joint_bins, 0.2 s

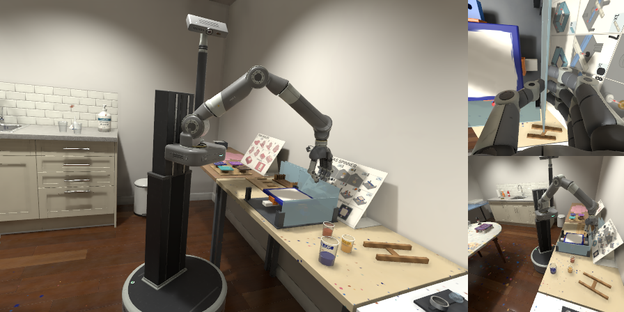R joints -23 42 10 84 -19 56 -38, 627 335 171, 7 10 -99, 57 81 12, 0, tips 0 -12 176, 30 9 178, 0 9 178, -30 10 178. Torso joints 810. Base. Camera 937 -1028 516, -51 83 -20, 84 54 10

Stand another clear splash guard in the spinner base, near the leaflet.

127 133 128 131 129 117 132 1 128 128 128 128 128 128 128 128 128 128 128 128 128 128 128 128
